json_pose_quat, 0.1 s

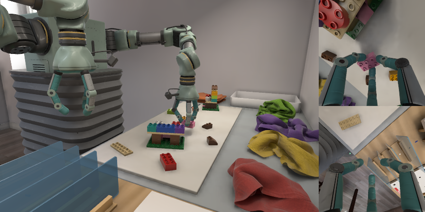R 352 -260 190, 0 0 -100, 33 -94 0, 47, tips 0 -31 147, 27 16 147, -27 16 147. L 492 143 59, 0 0 -100, -100 0 0, 28, tips 0 19 145, 22 -12 146, -20 -10 146. Base. Camera 758 -608 317, -45 86 -24, 89 46 0
{"right": {"position": [0.352, -0.260, 0.190], "rotation": [0.001, 0.985, 0.170, -0.002], "gripper": 0.047, "thumb": [0.000, -0.031, 0.147], "index": [0.027, 0.016, 0.147], "middle": [-0.027, 0.016, 0.147]}, "left": {"position": [0.492, 0.143, 0.059], "rotation": [0.001, -0.707, 0.708, -0.001], "gripper": 0.028, "thumb": [0.000, 0.019, 0.145], "index": [0.022, -0.012, 0.146], "middle": [-0.020, -0.010, 0.146]}, "base": [0.000, 0.000, 0.000]}

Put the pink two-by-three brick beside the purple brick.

{"right": {"position": [0.352, -0.261, 0.190], "gripper": 0.046, "thumb": [0.000, -0.031, 0.146]}, "left": {"position": [0.494, 0.105, 0.092], "rotation": [0.005, -0.739, 0.673, -0.002], "gripper": 0.014, "thumb": [0.000, 0.008, 0.140], "index": [0.003, -0.002, 0.136], "middle": [-0.001, -0.001, 0.136]}}
